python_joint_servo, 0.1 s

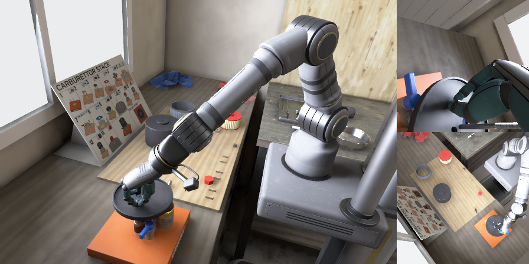R joints -52 28 -4 101 -45 24 53, 438 348 966, 9 -14 -99, 87 50 0, 0, tips 15 32 103, 14 46 104, 5 37 54. Torso joints 586. Base. Camera 209 778 1430, 21 -84 -49, -95 -29 9
arm.servo_j([-0.899, 0.486, -0.072, 1.764, -0.791, 0.414, 0.923])
arm.gripper.move(0.000)
arm.move_thumb(0.015, 0.032, 0.103)
arm.move_index(0.014, 0.046, 0.104)
arm.move_middle(0.005, 0.037, 0.054)
torso.move(0.586)
base.move(0.000, 0.000, 0.000)

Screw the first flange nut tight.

arm.servo_j([-0.948, 0.503, -0.114, 1.737, -0.795, 0.486, 1.031])
arm.move_thumb(0.015, 0.052, 0.094)
arm.move_index(0.018, 0.026, 0.094)
